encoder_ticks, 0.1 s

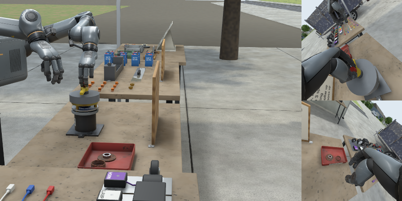R joints 127 84 -116 117 81 -67 79, 604 -264 292, 1 1 -100, 93 -37 1, 33, tips 17 22 123, 26 71 124, 6 71 124, -13 40 67. L joints 100 63 -85 112 107 -45 5, 554 3 217, -3 -3 -100, -46 89 -1, 13, tips 17 -31 124, 25 -61 125, 6 -60 124, -14 -43 56. Torso joints 541. Base. Camera 1490 -1343 591, -40 87 -27, 91 42 1
3489,3007,732,3376,2966,1282,2943,33,17,22,123,26,71,124,6,71,124,-13,40,67,3185,2770,1081,3319,3260,1534,2106,13,17,-31,124,25,-61,125,6,-60,124,-14,-43,56,541,0,0,2048

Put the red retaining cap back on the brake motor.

3488,3006,732,3374,2966,1283,2943,33,17,22,123,26,71,124,6,71,125,-13,40,67,3181,2769,1078,3321,3255,1539,2108,0,20,-51,117,24,-49,121,6,-51,121,-13,-43,56,541,0,0,2048
